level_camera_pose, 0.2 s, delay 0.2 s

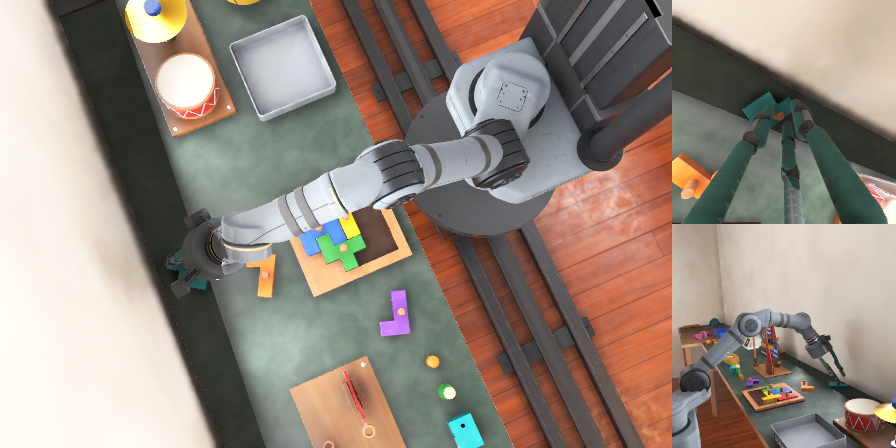R -303 1284 156, -53 85 -3, -85 -53 -4, 32. Camera 1338, -1 98 18, 100 1 0
R424821289447585497415447496032

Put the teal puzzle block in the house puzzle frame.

R424824289447585497415447496000
